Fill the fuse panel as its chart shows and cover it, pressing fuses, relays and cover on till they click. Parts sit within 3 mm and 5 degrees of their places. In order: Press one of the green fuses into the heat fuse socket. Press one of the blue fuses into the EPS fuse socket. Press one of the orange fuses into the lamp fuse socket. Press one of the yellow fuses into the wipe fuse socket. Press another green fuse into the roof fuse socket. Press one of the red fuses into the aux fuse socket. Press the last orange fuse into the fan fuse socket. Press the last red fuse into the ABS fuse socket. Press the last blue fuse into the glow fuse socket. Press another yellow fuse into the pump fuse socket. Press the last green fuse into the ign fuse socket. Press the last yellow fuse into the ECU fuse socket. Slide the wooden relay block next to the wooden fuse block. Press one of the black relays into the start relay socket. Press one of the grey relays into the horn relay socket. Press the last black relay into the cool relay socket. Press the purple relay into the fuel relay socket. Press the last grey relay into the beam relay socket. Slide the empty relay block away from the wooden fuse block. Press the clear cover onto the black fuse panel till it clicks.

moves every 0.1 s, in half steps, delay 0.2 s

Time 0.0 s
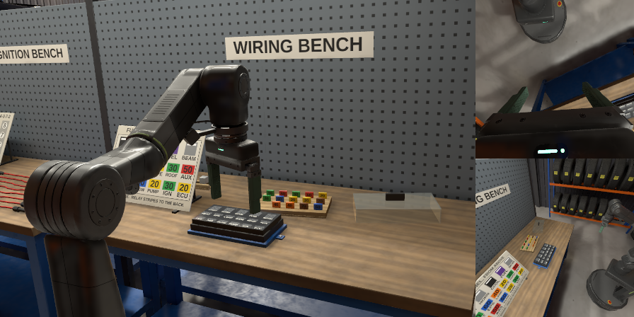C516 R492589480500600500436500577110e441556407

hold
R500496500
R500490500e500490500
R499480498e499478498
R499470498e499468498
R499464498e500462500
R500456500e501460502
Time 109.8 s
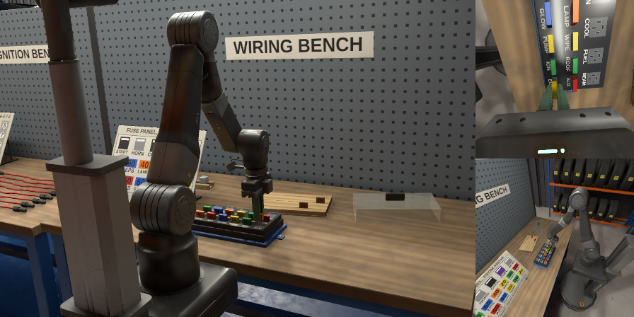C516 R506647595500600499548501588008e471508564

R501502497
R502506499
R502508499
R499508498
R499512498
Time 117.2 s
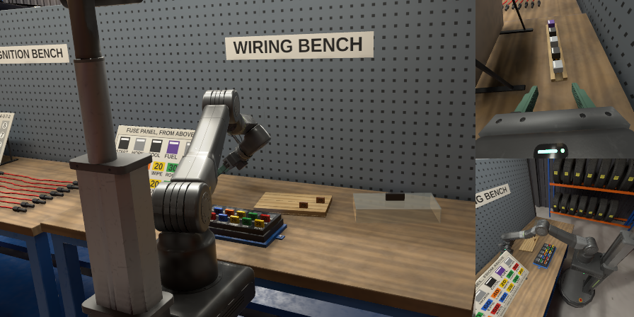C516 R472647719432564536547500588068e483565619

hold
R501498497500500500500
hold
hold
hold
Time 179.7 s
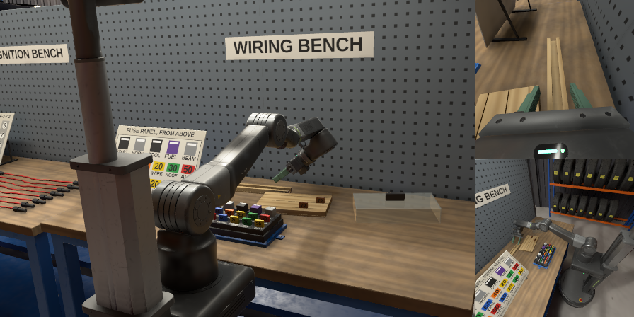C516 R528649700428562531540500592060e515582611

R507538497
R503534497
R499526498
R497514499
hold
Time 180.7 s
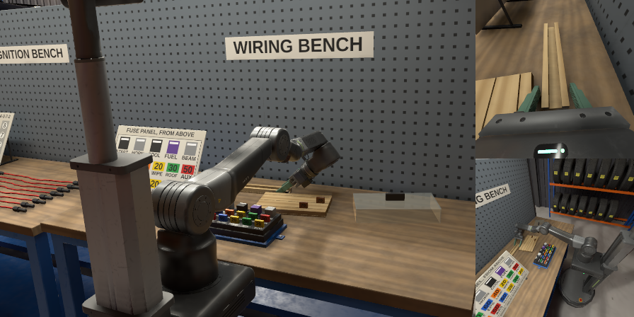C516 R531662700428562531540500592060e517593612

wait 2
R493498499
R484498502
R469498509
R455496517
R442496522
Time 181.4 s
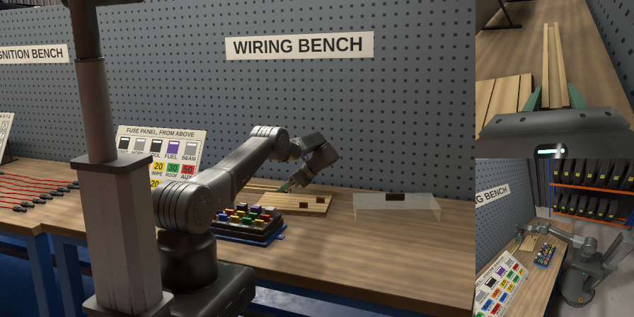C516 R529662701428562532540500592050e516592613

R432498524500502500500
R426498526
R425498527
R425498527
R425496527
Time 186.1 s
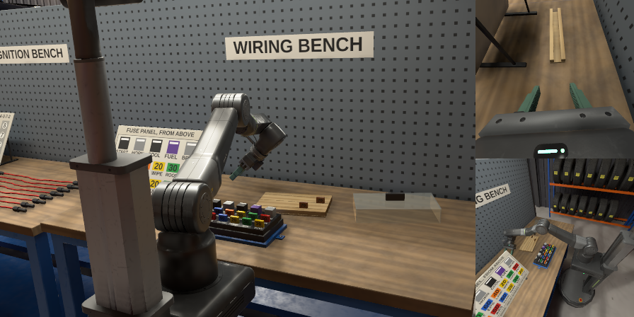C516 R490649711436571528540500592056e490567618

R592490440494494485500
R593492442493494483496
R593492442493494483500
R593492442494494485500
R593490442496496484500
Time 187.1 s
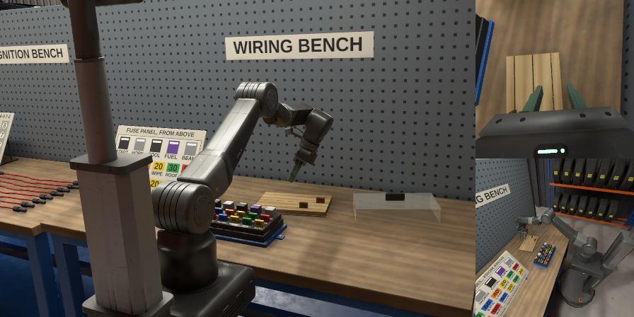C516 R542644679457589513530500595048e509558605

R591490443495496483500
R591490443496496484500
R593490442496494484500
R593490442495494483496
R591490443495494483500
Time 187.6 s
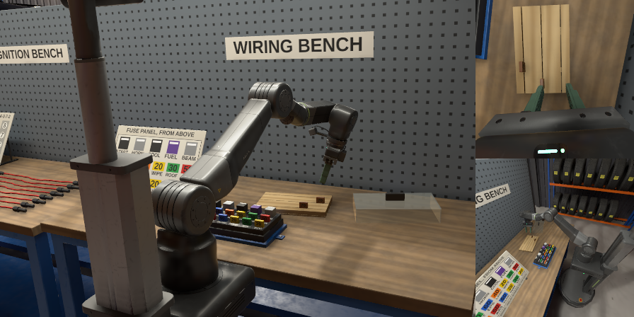C516 R568642663471595508525500597044e518558599

R592490444498494484500
R594490444498496484500
R593488442495496483496
R591488443495494483500
R590492445497494482500
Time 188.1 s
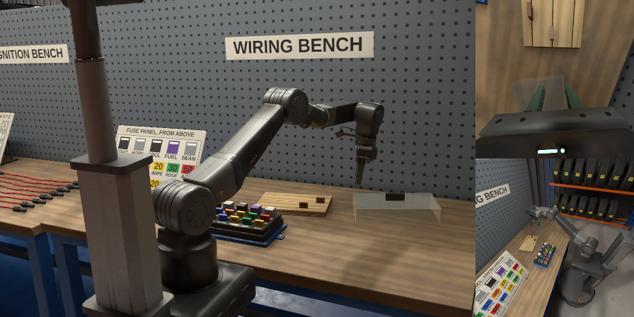C516 R595639648485599503520500598036e528561593

R588498446497494482500
R570508456498496486500
R543522473499498492500
R519522488498500496497
R504512494
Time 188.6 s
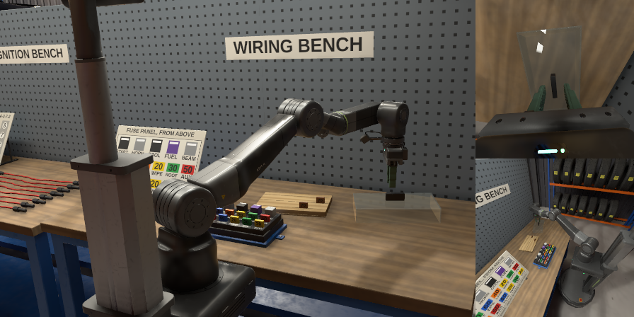C516 R618640634499600500515500599036e537569588

hold
hold
hold
hold
hold
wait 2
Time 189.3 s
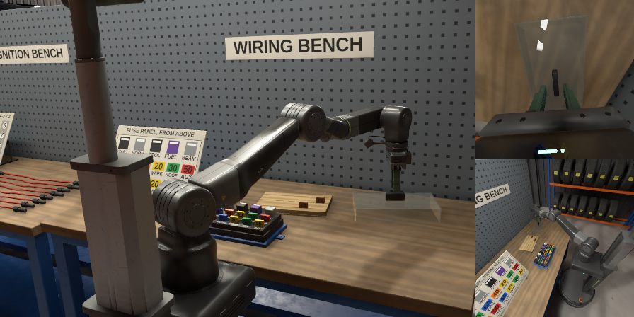C516 R619643633500600500515500599033e539572588

R494496500
hold
hold
R496498500
hold
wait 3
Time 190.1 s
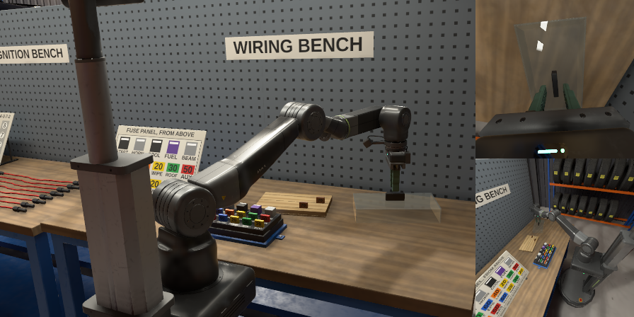C516 R619642633500600500515500599033e539572588

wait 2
R497514499
R499530498
R499538498
R499532498
R497518499
R497504499
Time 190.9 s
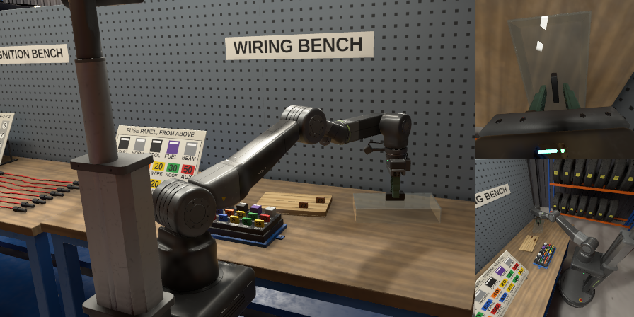C516 R619649633500600500515500599033e539574588

hold
R497498499502500499467
hold
R497496499500500500500
hold
hold
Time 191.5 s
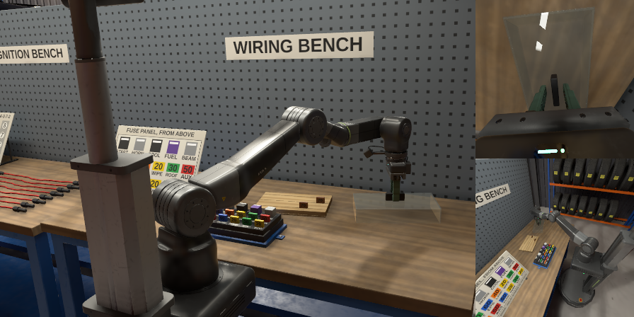C516 R619651633500600500516500599030e540575588

hold
R496496500
R496482500
R496460500
R494436496
R491420495
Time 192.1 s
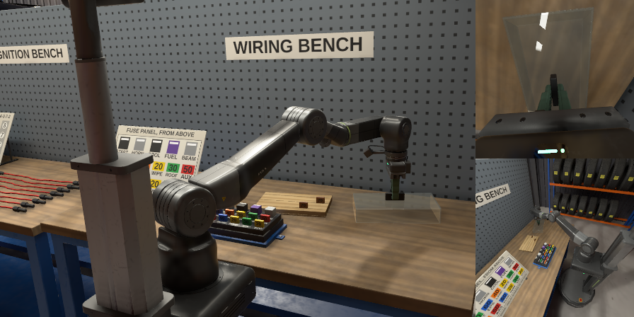C516 R619650633500600500516500599012e540574588

R484414494
R471424493
R442450492500504500500
R414476490500508500500
R395490487500508500500
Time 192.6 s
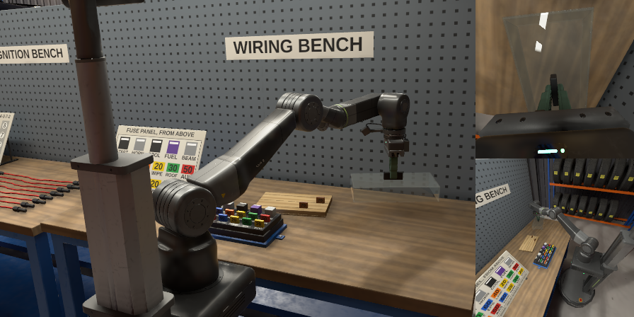C516 R616630632500600500515500599012e536562586

R391496487500508500500
R390498485500508500500
R391498487498508501500
R391496487499508503500
R391496487501508502500
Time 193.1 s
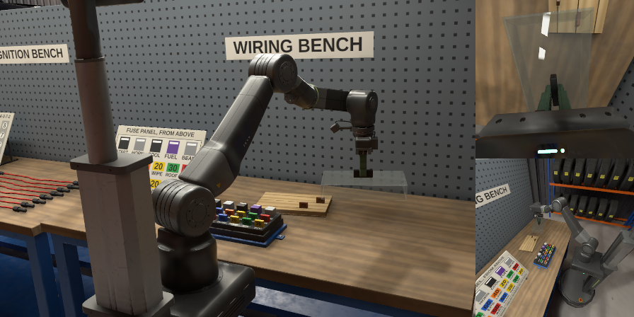C516 R589628629501600500523499597012e518535580

R391496487500508500500
R391498487500508500500
R391498487501508502500
R391496487499508503500
R391496487498508501500
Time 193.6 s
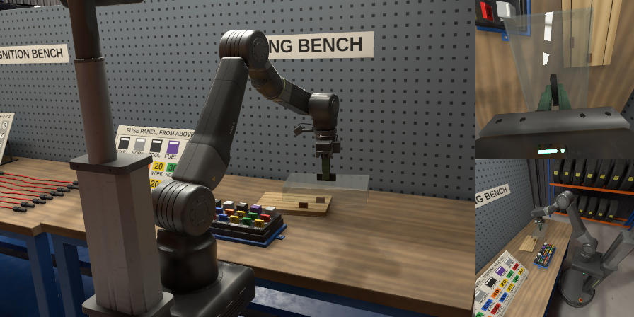C516 R559628626501600500531499595012e500519575

R392498486500508500500
R392498486500508500500
R392498486501508502500
R392498486501506502500
R392498486500508500500
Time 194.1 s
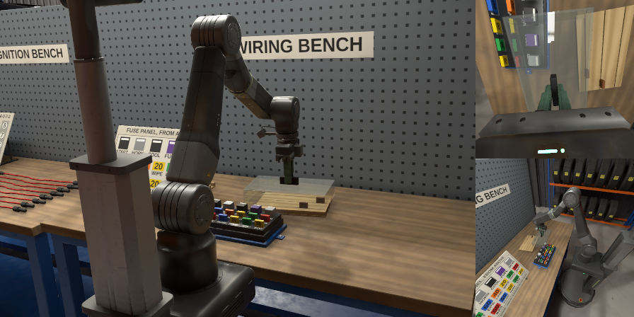C516 R529628623501600500539500592012e483510568

R393498488500508500500
R395498487501508502500
R411498489501506502500
R432502492501506502500
R456512494
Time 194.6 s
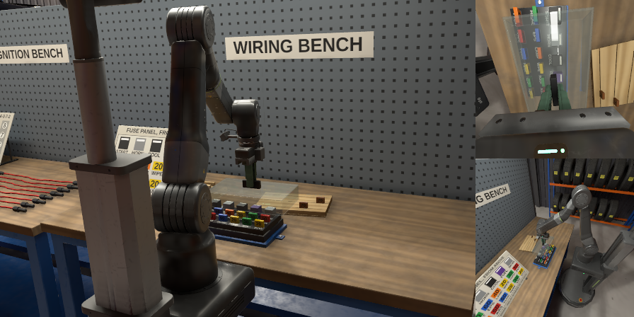C516 R500628620501600500546500589012e469504561

R479524496
R492530497
R497530499
R499518498
hold
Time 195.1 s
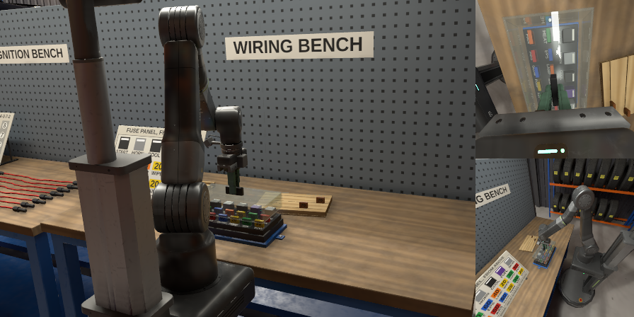C516 R489633618500600500548500588012e465505562

hold
hold
hold
R502498499
R504500498
hold
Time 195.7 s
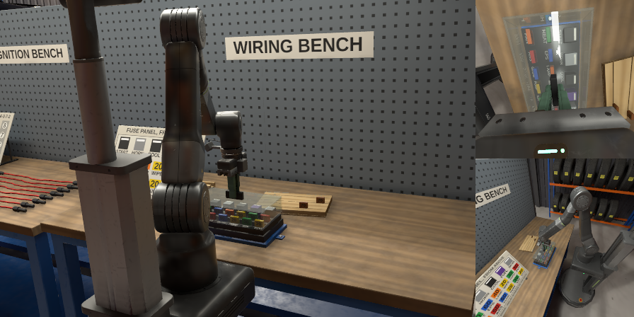C516 R489636618500600500548500588012e465506564

hold
hold
R499502498
R499506498
R501506497
R501504497
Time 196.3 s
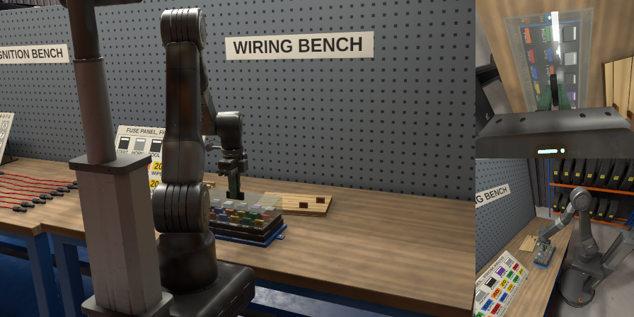C516 R489636618500600500548500588012e466506565

R499504498
R499504498
R499508498
R501508497
R501504497
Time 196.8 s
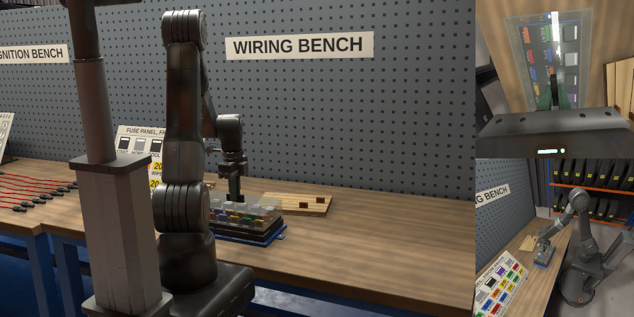C516 R489638618500600500548500588012e466507566

hold
R499498498
hold
R499498498
R499506498
R499516498
R501520497
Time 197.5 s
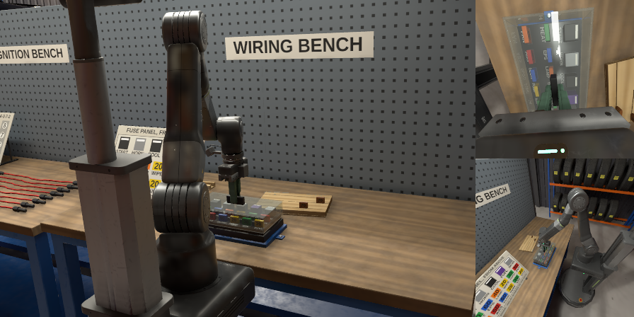C516 R489640618500600500548500588012e466507568

R501520497
R501522497500500500500
hold
R501510497
R501496497
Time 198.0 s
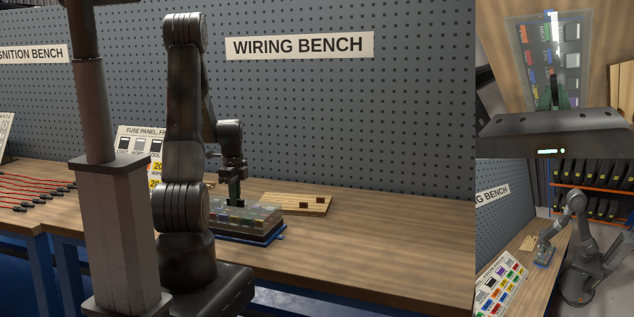C516 R489642618500600500548500588012e466508570

R501492497
hold
hold
R501492497500500500522
hold
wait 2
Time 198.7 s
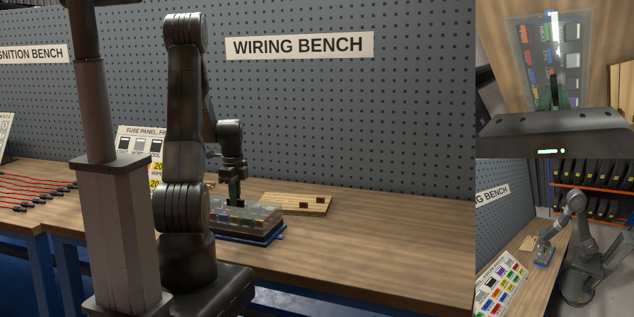C516 R489642618500600500548500588012e466508570

hold
hold
R499492498
R499474498
R498450494
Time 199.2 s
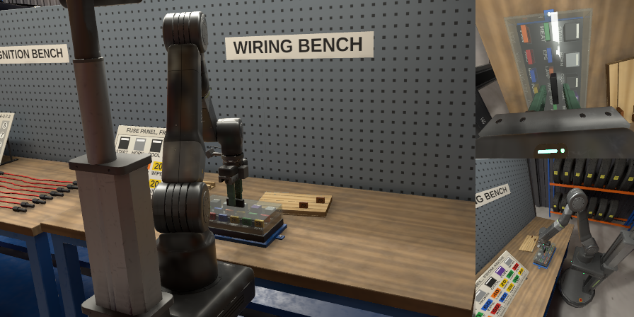C516 R489641618500600500548500588034e466508569

R496426491
R490418476
R476426454
R468442438
R462454429
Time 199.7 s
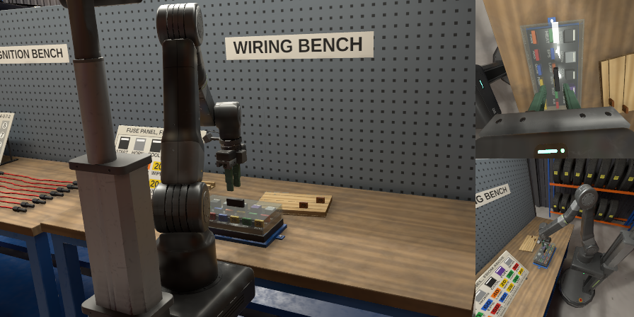C516 R488626616500600500548500588034e464502555

R467466436
R476476452
R484486472
hold
R499500498
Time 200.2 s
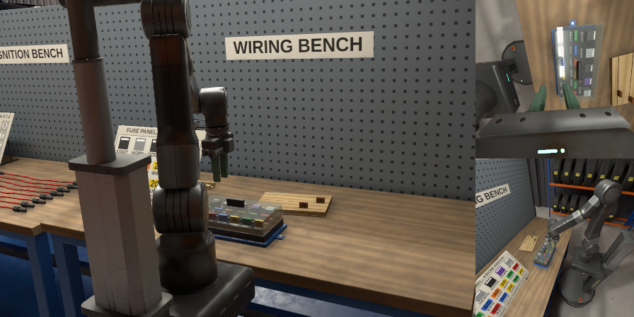C516 R479615600500600500548499588034e460497531

hold
hold
hold
hold
hold
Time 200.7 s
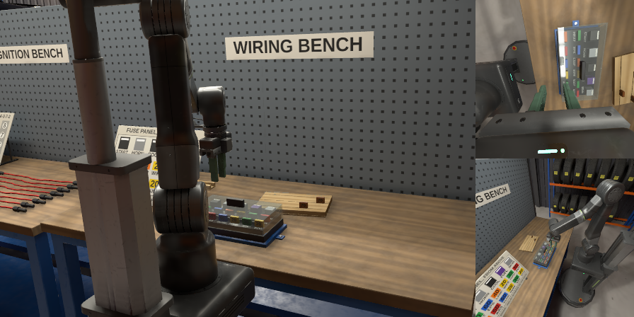C516 R478614598500600500548500588034e460497529

hold
hold
hold
hold
hold
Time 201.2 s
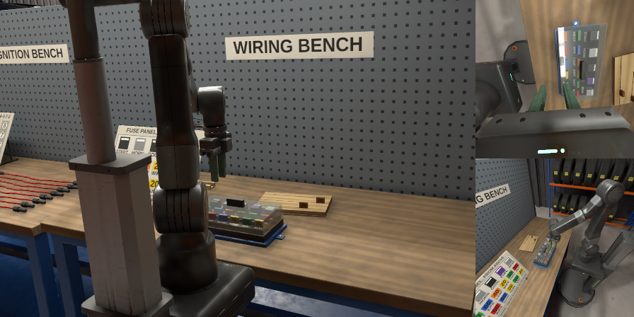C516 R478614598500600500548500588034e460497529

done
